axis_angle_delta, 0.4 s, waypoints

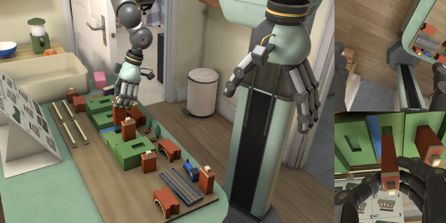R 403 -322 154, 38 -11 -92, 34 94 3, 17, tips 0 -17 144, 23 17 147, 0 18 146, -23 18 146. L 563 252 444, 0 0 -100, 0 -100 0, 126, tips 0 76 145, 23 -74 147, 0 -74 147, -23 -74 147. Base. Camera 1055 432 729, -66 -54 -53, -65 76 2

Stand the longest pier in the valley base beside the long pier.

right position: -0.1 -0.2 -2.3; rotation: 0.00 0.10 -0.99 0.5; gripper: 0.3; thumb: 0.0 2.3 -1.1; index: 0.0 -1.3 -0.5; middle: 0.0 -1.3 -0.4; ring: 0.0 -1.3 -0.5
left position: 0.0 0.0 0.0; rotation: -1.00 0.09 -0.03 0.1
base: 0.0 0.0 0.0
